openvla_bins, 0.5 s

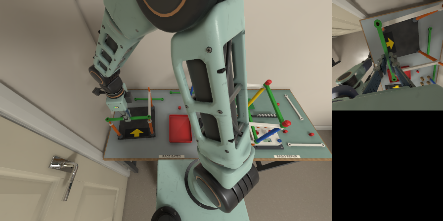R -186 30 646, 0 54 84, -7 -84 53, 11. Base. Head 0 57. Camera 807, 0 -54 -84

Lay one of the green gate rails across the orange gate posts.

128 132 136 128 127 126 0 128 128 128 128 128
